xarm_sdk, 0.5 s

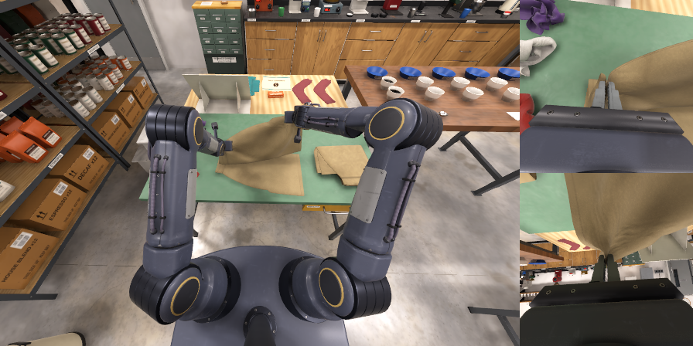R 726 -159 1076, 80 1 -60, -1 100 0, 4. L 675 183 938, 71 -1 -71, 0 -100 0, 5. Base. Head 0 55. Camera 46 0 1592, 57 0 -82, 0 -100 0
right.set_servo_cartesian([726.1, -159.0, 1076.2, 179.7, 53.4, -179.8])
right.set_gripper_position(32)
left.set_servo_cartesian([674.7, 183.4, 938.3, 179.7, -45.0, 0.0])
left.set_gripper_position(39)
base.move(0.0, 0.0, 0.0)
head.move(0.0, 55.0)

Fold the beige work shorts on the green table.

right.set_servo_cartesian([744.7, -159.6, 1080.2, 179.8, 57.9, -179.8])
right.set_gripper_position(0)
left.set_servo_cartesian([682.7, 183.0, 942.5, 179.7, -47.8, 0.0])
left.set_gripper_position(19)
base.move(-0.1, 0.0, 0.0)
